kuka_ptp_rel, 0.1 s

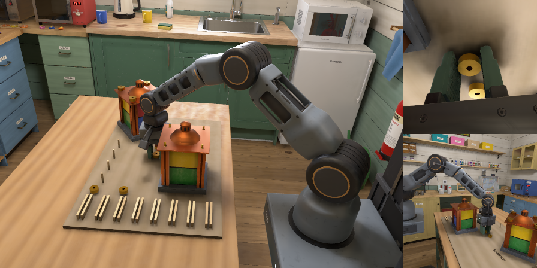R joints 33 49 80 0 51 -123, 516 -297 25, 0 0 -100, 100 0 0, 27. Torso joints 512. Base. Camera 363 598 649, 1 -86 -52, -100 -4 5

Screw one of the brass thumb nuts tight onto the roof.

GRIP(0.3)
